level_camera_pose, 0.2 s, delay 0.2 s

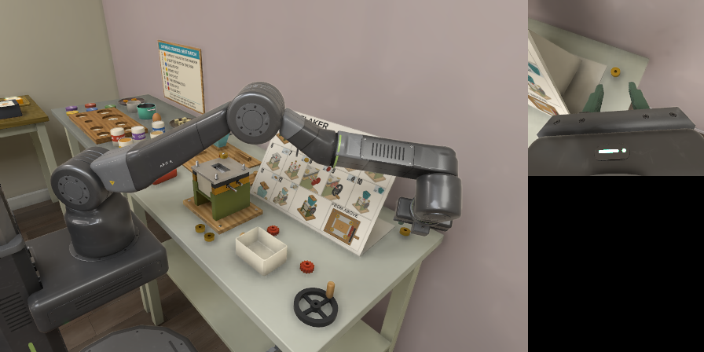R 383 478 671, 23 71 66, 94 1 -34, 46. Base. Camera 1431, 1 47 88, 100 -2 0
R596619418523571566594501466046 B500500500

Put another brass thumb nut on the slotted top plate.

R600631429524571566594500466046
